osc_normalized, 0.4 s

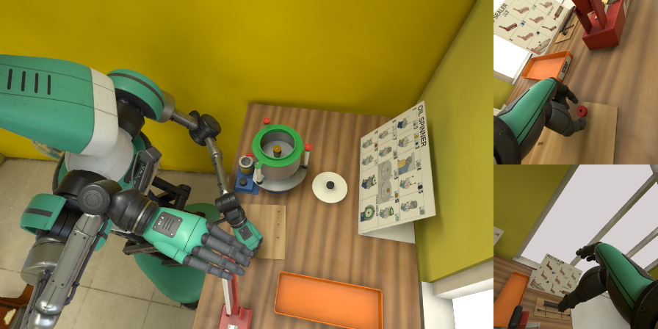R 452 -219 571, 49 -9 -87, 85 -15 50, 96, tips 15 -12 123, 21 106 124, 4 106 125, -13 107 122, -28 104 102. L 428 -80 36, 1 0 -100, -73 69 0, 20, tips 15 -22 124, 15 -71 125, 6 -44 74, -10 -40 66, -22 -39 60. Base. Camera 574 -343 1129, -18 47 -86, 97 22 -8

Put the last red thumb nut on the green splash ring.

[0.000, 0.000, 0.000, 0.000, 0.000, 0.000, -1.00, 0.000, 0.000, 0.000, 0.000, 0.000, 0.000, 0.000, 0.000, 0.000, 0.000, 0.000, 0.000, 0.000, 0.000, 0.000, -0.003, 0.002, -0.061, 0.000, 0.003, 0.014, 0.58, 0.000, 0.000, 0.000, 0.000, 0.000, 0.000, 0.000, 0.000, 0.000, 0.000, 0.000, 0.000, 0.000, 0.000, 0.000, 0.000, 0.000, 0.000]
